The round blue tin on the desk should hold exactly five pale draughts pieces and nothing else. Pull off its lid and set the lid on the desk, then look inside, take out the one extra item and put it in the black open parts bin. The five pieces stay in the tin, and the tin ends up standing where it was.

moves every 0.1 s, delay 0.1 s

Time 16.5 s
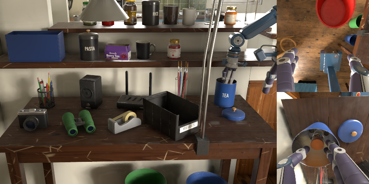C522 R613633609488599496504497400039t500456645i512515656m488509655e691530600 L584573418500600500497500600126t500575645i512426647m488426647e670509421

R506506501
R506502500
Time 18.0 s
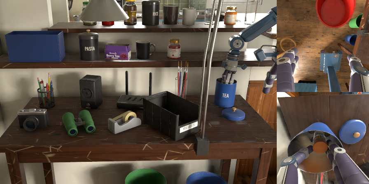C522 R613636609488599496504497400030t500468647i512518657m488511656e690531599 L584573418500600500497500600126t500575645i512426647m488426647e670509421

hold
hold
R507488500
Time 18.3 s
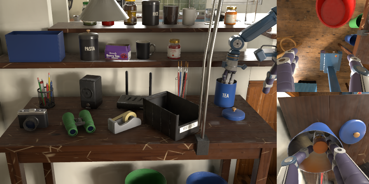C522 R613636609488599496504497400030t500468647i512518657m488511656e690531599 L584573418500600500497500600126t500575645i512426647m488426647e670509421

R507477500
R507464500
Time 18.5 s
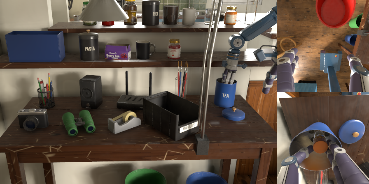C522 R613632609488599496504497400030t500468647i512519657m488511656e692530600 L584573418500600500497500600126t500575645i512426647m488426647e670509421

R507454501
R507447501
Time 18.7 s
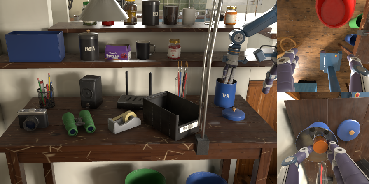C522 R613623609488599497504497400030t500468647i512519657m488511656e696527601 L584573418500600500497500600126t500575645i512426647m488426647e670509421

R507445500
R503448496500500500500
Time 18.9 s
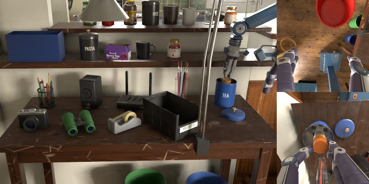C522 R613612609488599497504497400030t500468647i512519657m488511656e699524601 L584573418500600500497500600126t500575645i512426647m488426647e670509421

R496451490
R486469478499498502500
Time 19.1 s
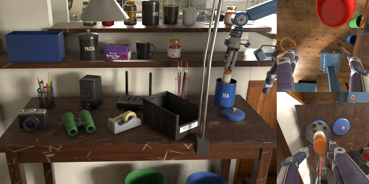C522 R611601607487599497504497400030t500468647i512519657m488511656e700519598 L584573418500600500497500600126t500575645i512426647m488426647e670509421

R476485467499496504500
R470496461499495505500
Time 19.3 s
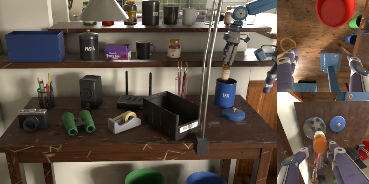C522 R605598600485599496507497400030t500468647i512519657m488511656e695514592 L584573418500600500497500600126t500575645i512426647m488426647e670509421

R468501460499496505500
R468502461499496505500
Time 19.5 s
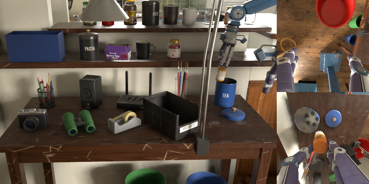C522 R599598594483598495510497401030t500468647i512519657m488511656e692512588 L584573418500600500497500600126t500575645i512426647m488426647e670509421

R468502460499496505500
R468502460499496505500
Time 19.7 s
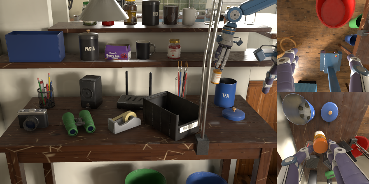C522 R590598583479598494514497401030t500468647i512519657m488511656e682510577 L584573418500600500497500600126t500575645i512426647m488426647e670509421

R468502460498495506500
R468501461498495506500
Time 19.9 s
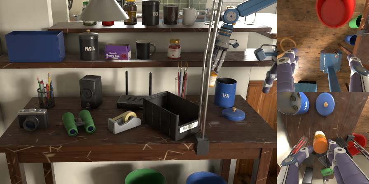C522 R582599575476597492517496402030t500468647i512519657m488511656e676510569 L584573418500600500497500600126t500575645i512426647m488426647e670509421

R468501461499496506500
R468501461499496505500
